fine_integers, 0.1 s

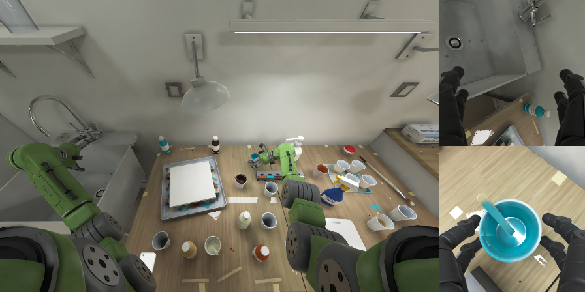R 691 -241 51, 41 41 -82, 71 -71 0, 83, tips 18 -49 146, 18 50 146, -18 49 146, -18 -50 146. L 536 625 311, 64 30 -71, 77 -29 57, 126, tips 18 74 147, 18 -74 147, -18 -74 147, -18 74 147. Base. Head 0 48. Camera 113 1 833, 67 0 -75, 0 -100 0
69137,-24058,5071,-25811,-10682,-8171,8321,1844,-4945,14644,1842,4976,14641,-1842,4932,14617,-1842,-4966,14635,53638,62503,31086,21134,17470,10974,12610,1842,7400,14658,1842,-7406,14654,-1842,-7406,14654,-1842,7407,14654,0,0,0,-8,8379

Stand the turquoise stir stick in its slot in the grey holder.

68775,-24567,8502,-25813,-10687,-8193,5962,1844,-3653,14644,1842,3748,14641,-1842,3648,14617,-1842,-3688,14635,53630,62504,31085,21138,17471,10974,12610,1842,7400,14658,1842,-7408,14654,-1842,-7408,14653,-1842,7407,14654,6,6,0,-8,8378
